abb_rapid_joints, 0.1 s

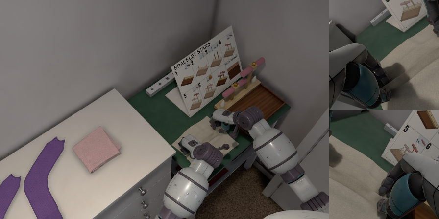R joints 35 23 -20 93 34 -67 -9, 733 -176 21, 3 1 -100, 88 47 3, 13, tips 21 42 153, 30 75 155, 6 75 154. L joints 36 13 -46 103 -10 -93 64, 639 -2 21, 4 2 -100, -94 -34 -4, 11, tips 22 -44 153, 30 -75 155, 6 -75 154. Torso joints 540. Base. Camera 52 279 1364, 53 -14 -83, -26 -97 0
T_ROB_R: MoveAbsJ [34.7,22.7,-19.7,93.3,33.7,-67.1,-8.5], vmax, fine, tool0;
T_ROB_R: g_MoveTo 12.6;
T_ROB_R: Set_thumb [21.3,41.8,153.0];
T_ROB_R: Set_index [29.8,74.8,155.1];
T_ROB_R: Set_middle [6.0,74.9,154.5];
T_ROB_L: MoveAbsJ [36.0,13.3,-46.1,103.4,-10.3,-93.2,63.6], vmax, fine, tool0;
T_ROB_L: g_MoveTo 10.5;
T_ROB_L: Set_thumb [21.9,-43.7,152.5];
T_ROB_L: Set_index [29.7,-74.5,154.9];
T_ROB_L: Set_middle [5.8,-74.7,154.2];
Set_torso [540.0];
Set_base [0.0,0.0,0.0];

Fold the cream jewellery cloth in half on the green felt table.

T_ROB_R: MoveAbsJ [34.5,22.8,-19.7,93.2,33.7,-66.8,-8.7], vmax, fine, tool0;
T_ROB_R: g_MoveTo 5.1;
T_ROB_R: Set_thumb [21.3,44.8,153.0];
T_ROB_R: Set_index [29.8,67.8,154.1];
T_ROB_R: Set_middle [6.0,69.9,154.5];
T_ROB_L: MoveAbsJ [36.1,13.3,-46.2,103.2,-10.4,-93.1,63.6], vmax, fine, tool0;
T_ROB_L: g_MoveTo 4.1;
T_ROB_L: Set_thumb [20.9,-45.7,153.5];
T_ROB_L: Set_index [29.8,-68.9,154.1];
T_ROB_L: Set_middle [5.8,-69.7,154.2];
Set_base [-0.1,0.0,0.0];
